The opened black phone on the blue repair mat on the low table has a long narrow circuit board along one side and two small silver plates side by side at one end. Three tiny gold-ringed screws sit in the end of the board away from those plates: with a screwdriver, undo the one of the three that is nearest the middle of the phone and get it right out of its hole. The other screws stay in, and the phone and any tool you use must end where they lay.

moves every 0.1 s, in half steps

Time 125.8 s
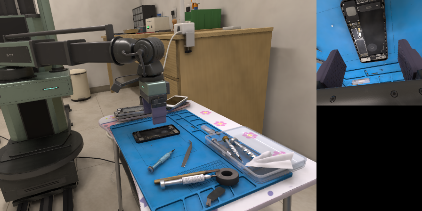C519 R495563401500600500468500595083e473516414

R500444500e500458500
R500444500e500458500
R500446500e500458500
R500454500e500458500
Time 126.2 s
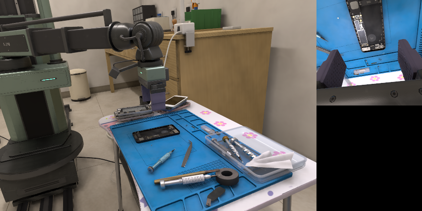C519 R495553401500600500468500595083e473506414

R500468500e500468500
hold
hold
hold
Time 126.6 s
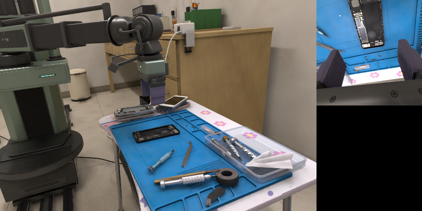C519 R495550401500600500468500595083e473502414

hold
hold
hold
hold
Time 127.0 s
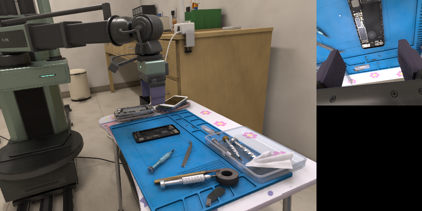C519 R495550401500600500468500595083e473502414

hold
hold
hold
hold
